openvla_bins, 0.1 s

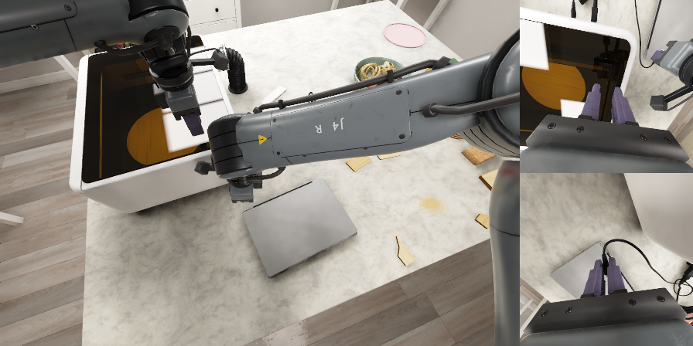R -40 61 554, 0 46 89, -3 -89 45, 11. L -150 -113 474, 0 45 89, 31 85 -43, 24. Base. Camera 654, 0 -45 -89

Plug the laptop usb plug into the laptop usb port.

119 135 137 128 122 115 0 128 128 128 128 128 128 66 128 128 128
